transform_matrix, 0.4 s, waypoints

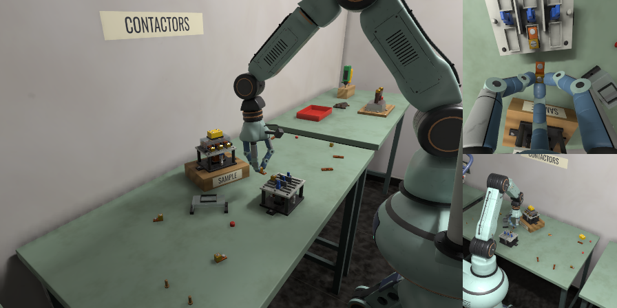R 420 96 103, -14 2 -99, 59 80 -7, 6, tips 0 -14 146, 11 7 146, -4 2 145. Base. Camera 3 807 512, 54 -74 -41, -81 -58 -3
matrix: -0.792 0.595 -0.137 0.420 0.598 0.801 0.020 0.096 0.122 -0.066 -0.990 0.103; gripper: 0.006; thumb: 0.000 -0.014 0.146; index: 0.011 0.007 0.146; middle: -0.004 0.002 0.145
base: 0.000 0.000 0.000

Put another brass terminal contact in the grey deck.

matrix: -0.848 0.508 -0.152 0.378 0.514 0.858 0.001 0.126 0.130 -0.077 -0.988 0.114; gripper: 0.000; thumb: 0.000 -0.006 0.142; index: 0.001 -0.001 0.140; middle: 0.004 -0.002 0.141
base: 0.000 -0.001 0.000
